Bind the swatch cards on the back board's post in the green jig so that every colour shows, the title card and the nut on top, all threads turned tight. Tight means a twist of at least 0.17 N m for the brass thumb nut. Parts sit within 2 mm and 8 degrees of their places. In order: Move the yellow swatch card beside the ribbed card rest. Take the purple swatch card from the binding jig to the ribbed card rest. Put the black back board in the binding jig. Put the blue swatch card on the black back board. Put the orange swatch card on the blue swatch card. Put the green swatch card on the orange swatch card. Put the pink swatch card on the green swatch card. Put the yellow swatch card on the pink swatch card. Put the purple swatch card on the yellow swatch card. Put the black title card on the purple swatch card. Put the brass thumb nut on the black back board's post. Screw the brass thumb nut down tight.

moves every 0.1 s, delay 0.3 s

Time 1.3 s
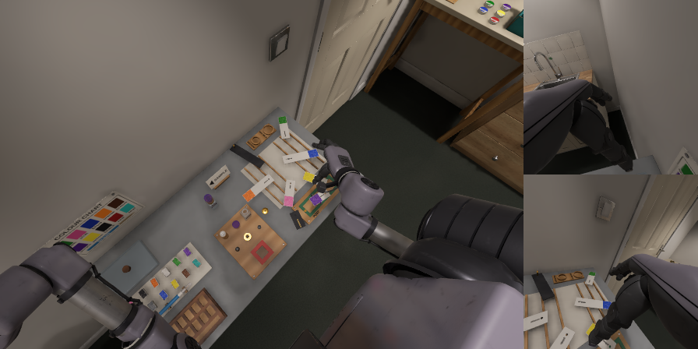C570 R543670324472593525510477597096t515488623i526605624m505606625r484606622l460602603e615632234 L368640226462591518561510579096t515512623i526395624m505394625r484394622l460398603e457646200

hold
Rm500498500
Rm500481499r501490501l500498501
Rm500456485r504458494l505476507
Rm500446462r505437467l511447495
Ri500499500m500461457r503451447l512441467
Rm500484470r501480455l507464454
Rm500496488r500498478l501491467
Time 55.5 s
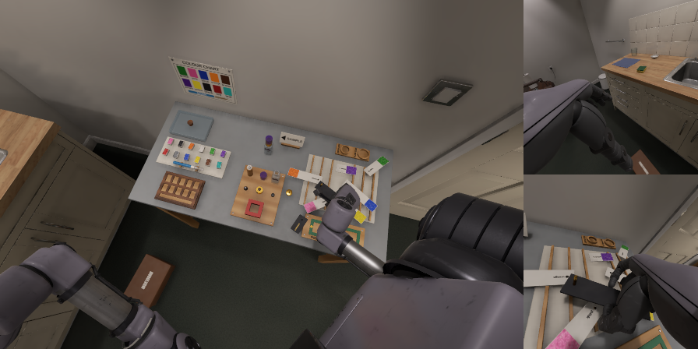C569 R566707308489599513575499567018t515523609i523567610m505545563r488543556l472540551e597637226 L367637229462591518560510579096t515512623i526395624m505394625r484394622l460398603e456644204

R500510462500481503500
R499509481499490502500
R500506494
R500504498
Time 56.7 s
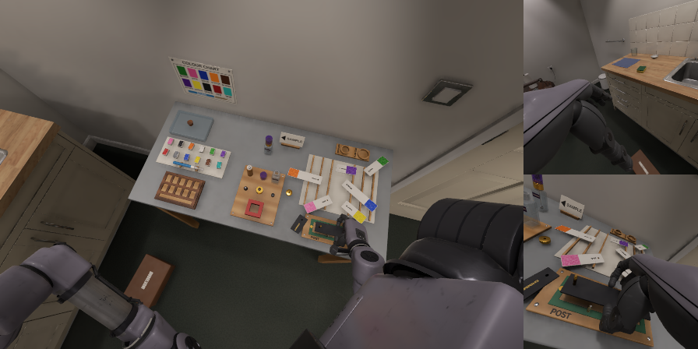C569 R566711281480598507538501592018t515523609i523567610m505545563r488543556l472540551e604615203 L368637229462591518560510579096t515512623i526395624m505394625r484394622l460398603e456644204

R499505500
R499507500
R500510500
R500511500
R500509500
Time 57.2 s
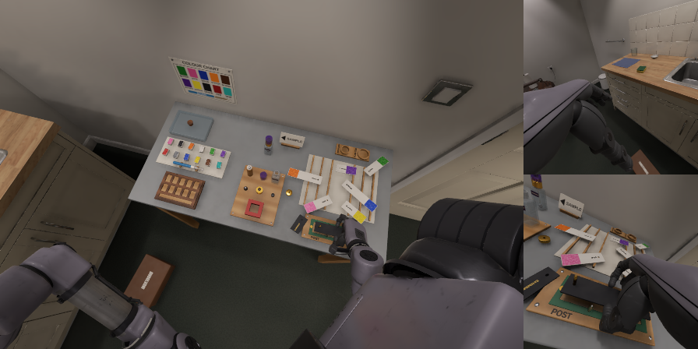C569 R565712281480598507539502592018t515523609i523567610m505545563r488543556l472540551e604616203 L367637229462591518560510579096t515512623i526395624m505394625r484394622l460398603e456644204

R500507500
R500505500
R500504500
R500503500
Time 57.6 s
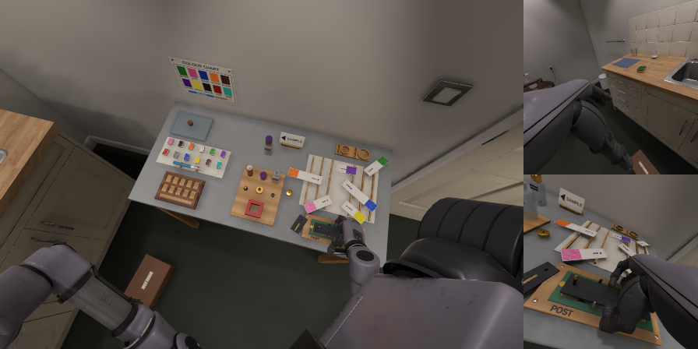C569 R565716281480598507539502592018t515523609i523567610m505545563r488543556l472540551e604618205 L368637229462591518560510579096t515512623i526395624m505394625r484394622l460398603e456644204

hold
R500501500
hold
hold
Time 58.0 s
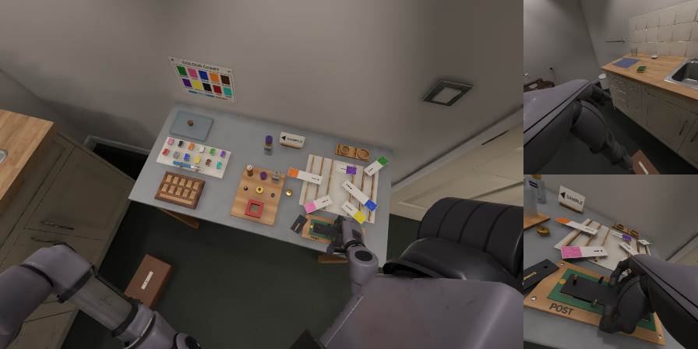C569 R565718281480598507539502592018t515523609i523567610m505545563r488543556l472540551e603619206 L368637229462591518560510579096t515512623i526395624m505394625r484394622l460398603e456644204

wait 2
R500501500
R500502500
hold
R500500500
hold
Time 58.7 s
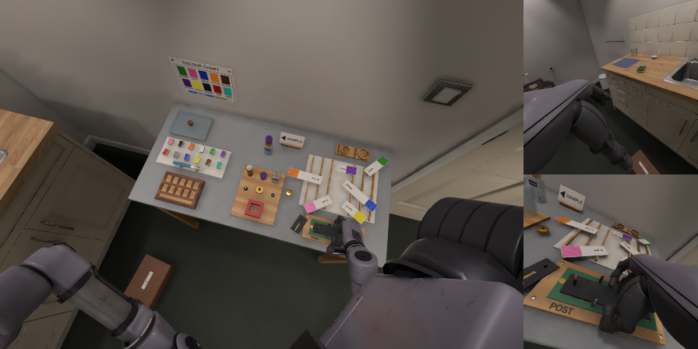C569 R565719281480598507539502592018t515523609i523567610m505545563r488543556l472540551e603620206 L368637229462591518560510579096t515512623i526395624m505394625r484394622l460398603e456644204

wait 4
Rt502510497i499490495
Rt501504499i500496498
Rt500499500i500501500
hold
Ri500501500
Rt500498500i500502500
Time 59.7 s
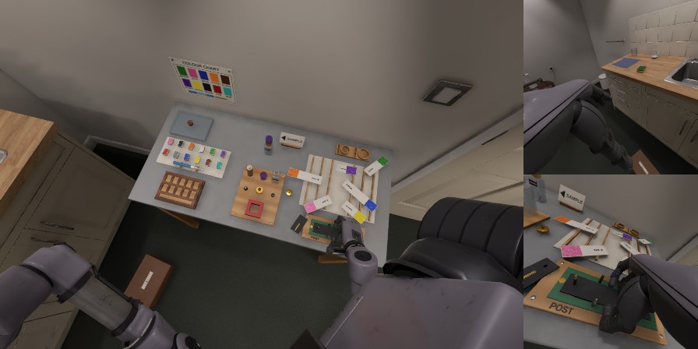C569 R565719281480598507539502592018t515523609i523567610m505545563r488543556l472540551e603620206 L368637229462591518560510579096t515512623i526395624m505394625r484394622l460398603e456644204

Rt500497500i500503500
Rt500496500i500504500
hold
Rt500499500i500502500
Rt500501500
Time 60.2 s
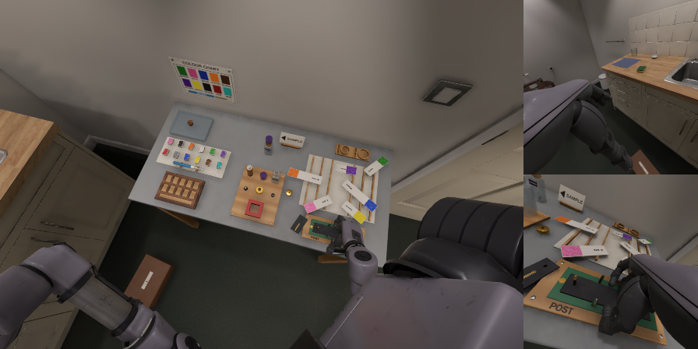C569 R565719281480598507539502592022t515521609i523569610m505545563r488543556l472540551e603620206 L368637229462591518560510579096t515512623i526395624m505394625r484394622l460398603e456644204

R500499500t500501500i500501500
hold
R500499501i500501500m500499503r500499502l500499502
R501500502m500498506r500499505l500499504
R501500504m500498507r500499505l500499505
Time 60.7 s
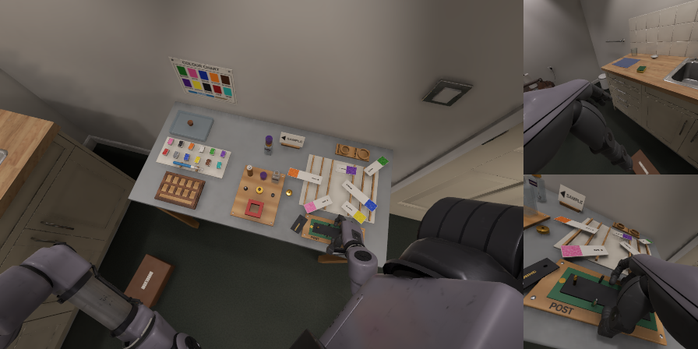C569 R565719281480598507539502592025t515519609i523573610m505545563r488543556l472540551e603620206 L368637229462591518560510579096t515512623i526395624m505394625r484394622l460398603e456644204

R501500503t500501500m500500506r500499506l500499505
R500500501m500500505r500499505l500499504
R499500497
R499500495
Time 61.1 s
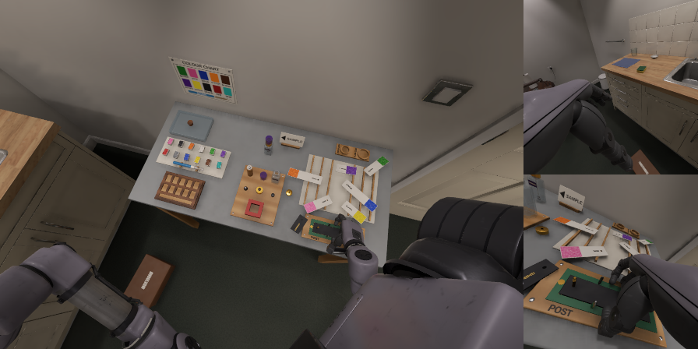C569 R566719282480598507539502592024t515519609i523573610m505543569r488541560l473539555e604620207 L368637229462591518560510579096t515512623i526395624m505394625r484394622l460398603e456644204

R499500493
R499500494
hold
R500500501r500500501
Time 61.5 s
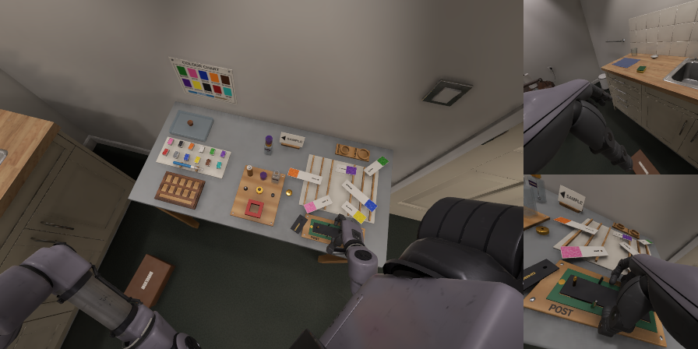C568 R565718281480598507539502592024t515520609i523573610m505543574r489540565l473538559e603620206 L368637229462591518560510579096t515512623i526395624m505394625r484394622l460398603e456644204

R501500504
hold
R500500502
hold
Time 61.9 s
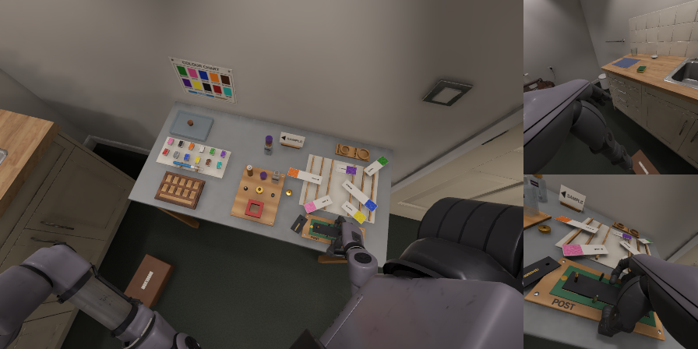C569 R565719280480598507539502592023t515520609i523573610m505543574r489540566l473538559e603619205 L368637229462591518560510579096t515512623i526395624m505394625r484394622l460398603e456644204

hold
R500496500t500499500
R501490501500501500500t500496500i500503500
R504481504500503500500
R509476511500505500500
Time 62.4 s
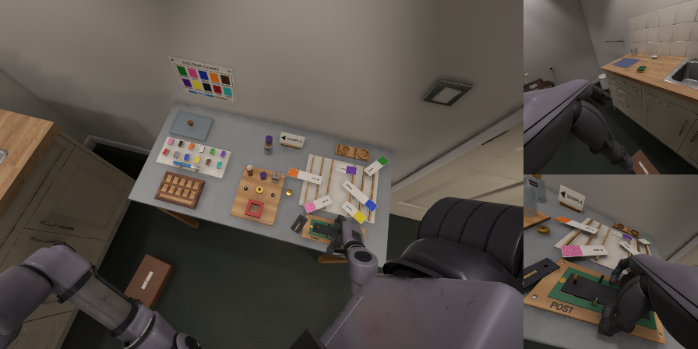C569 R565719281480598507539502592023t515520609i523573610m505543574r489540566l473538559e603619206 L368637229462591518560510579096t515512623i526395624m505394625r484394622l460398603e456644204

R520478523500510500500
R530483535500515500500
R537491542499519500500
R539497545499521499500
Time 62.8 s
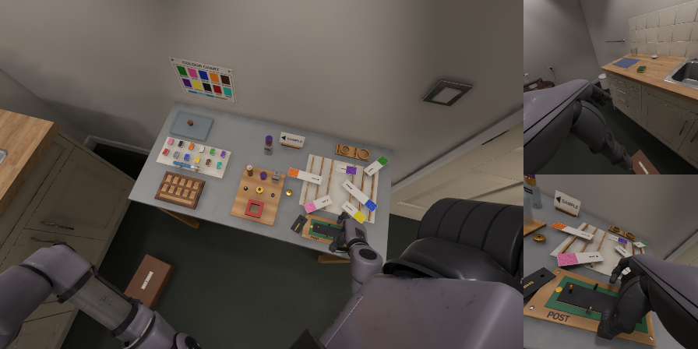C569 R567712283480598507543502590028t515516609i524576610m505543574r489540566l473538559e605617204 L367637229462591518560510579096t515512623i526395624m505394625r484394622l460398603e456644204

R539500546500522499500
R538501545500521499500
R531501536500517499500
R521502524500512499500
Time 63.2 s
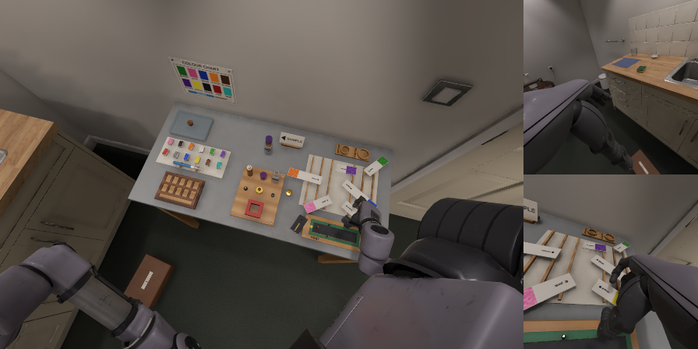C569 R581707298482598510563503578028t515516609i524576610m505543574r489540566l473538559e618617220 L368637229462591518560510579096t515512623i526395624m505394625r484394622l460398603e456644204

R511502513
R505501506500503499500
R502500503
R501501501
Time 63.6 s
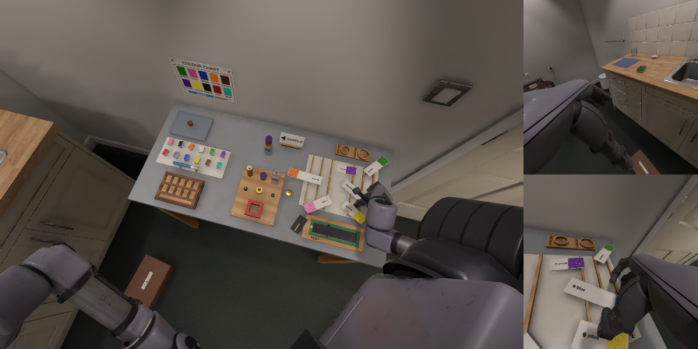C568 R593708313485598514580503560028t515516609i524576610m505543574r489540566l473538559e626617240 L368637229462591518560510579096t515512623i526395624m505394625r484394622l460398603e456644204

hold
hold
hold
R500507500
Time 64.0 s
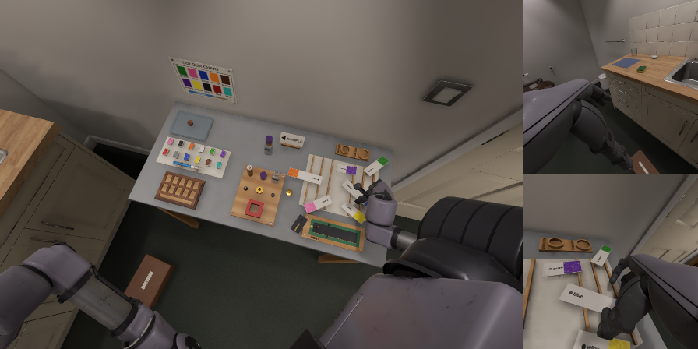C569 R595708315486598514581503558028t515516609i524576610m505543574r489540566l473538559e627617242 L368637229462591518560510579096t515512623i526395624m505394625r484394622l460398603e456644204

R500514500
R500521499501500501500
R500523500
R500518499
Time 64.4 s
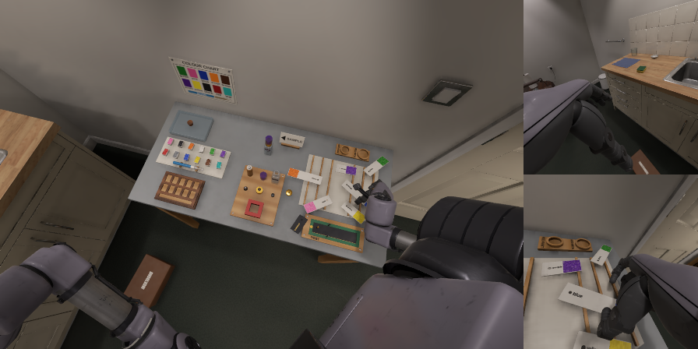C568 R595710315486598514581503558028t515516609i524576610m505543574r489540566l473538559e626618242 L368637229462591518560510579096t515512623i526395624m505394625r484394622l460398603e456644204

R500511501
R501505500
hold
hold
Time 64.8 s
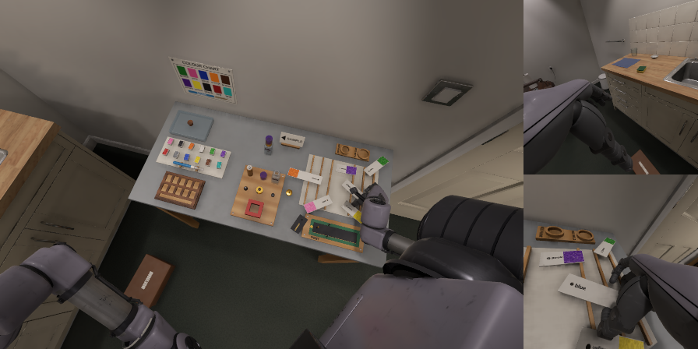C569 R595718315486598515581503558028t515516609i524576610m505543574r489540566l473538559e621623240 L367637229462591518560510579096t515512623i526395624m505394625r484394622l460398603e456644204

hold
Rt500504500i500498500
Rt500507500i499495500
Ri499494500
Ri499494500
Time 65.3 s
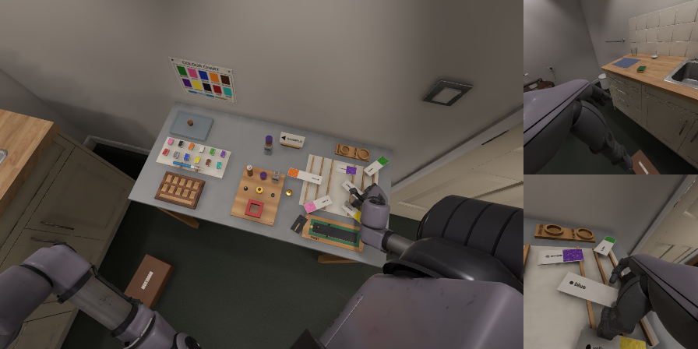C569 R595719315486598515581503558028t515516609i524576610m505543574r489540566l473538559e621624240 L368637229462591518560510579096t515512623i526395624m505394625r484394622l460398603e456644204

Ri499494500
Rt500501499i500500499
Rt500498499i500498498
Rt501502499i500495498m500500499r500500498l500500499
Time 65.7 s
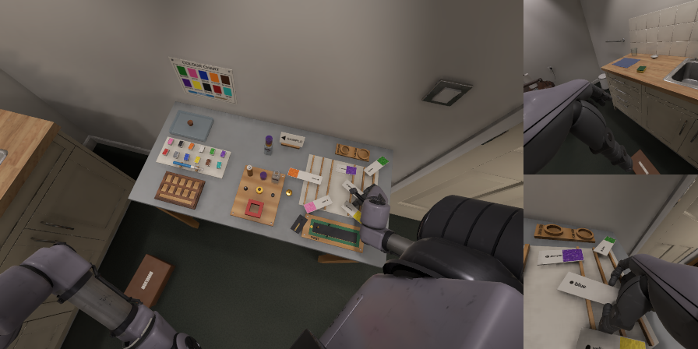C569 R595719315486598515581503558019t515523609i523570610m505543574r489540566l473538559e621624240 L368637229462591518560510579096t515512623i526395624m505394625r484394622l460398603e456644204

Rm500500497r500500497l500500497
Rt500503499r500500497
Rt500505499i499495499m500500497r500500497l500500498
Rm500500497r500500497l500500498
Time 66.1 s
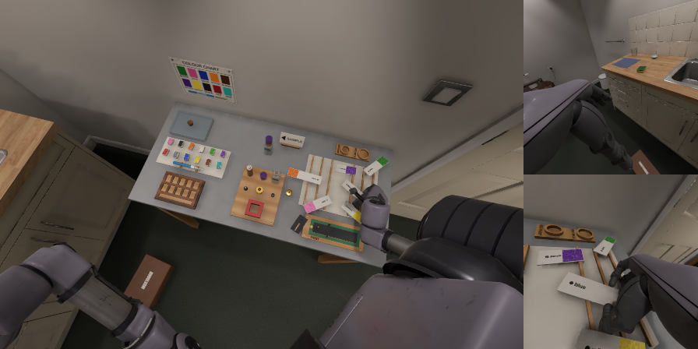C569 R595719315486598515581503558018t516522608i523567609m505543573r489541565l473538558e621624240 L368637229462591518560510579096t515512623i526395624m505394625r484394622l460398603e456644204

Rm500500497r500500497l500500498
R500500500t500506498i499493497m500500497r500500497l500500498
R500495500t500508498i499492497m500500497r500501497l500501498
R499489499500499500500t500506498m500500497r500501497l500501498
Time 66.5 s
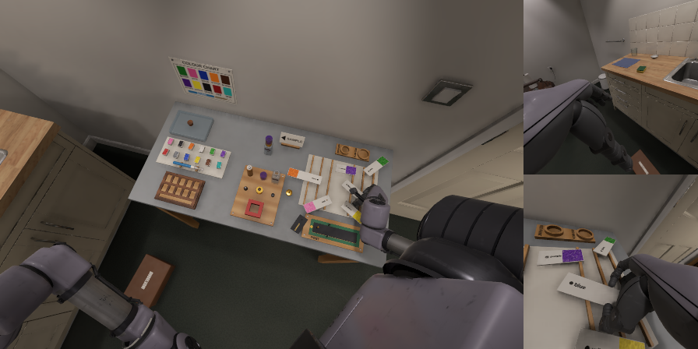C569 R595719315486598515581503558018t516523609i523567610m505543569r489541561l473538555e621624240 L368637229462591518560510579096t515512623i526395624m505394625r484394622l460398603e456644204

R494479493500497500500t501504498i500495498m500500497l500501498
R488473484500493500500m500501498r500501499
R476478470500487500500l500501499
R466487459501481499500t501505498i500493497m500501499
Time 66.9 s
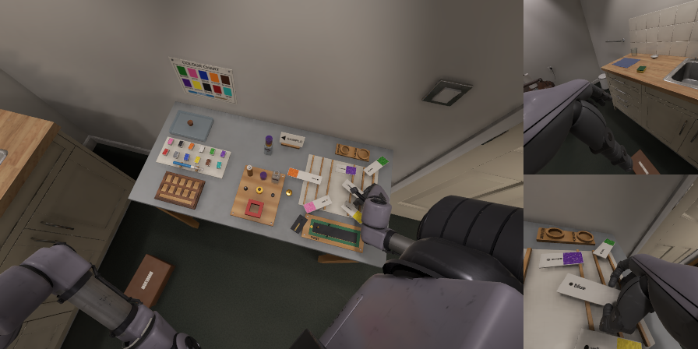C569 R594715315485598515581503559018t515523609i523567610m505543565r488542557l473539553e622622240 L368637229462591518560510579096t515512623i526395624m505394625r484394622l460398603e456644204

R459495451501478500500t501506498r500501499
R458499450501476500500t501507498i500491497
R460503452501477500500t501508497i499490496
R464506456500479500500t501509497
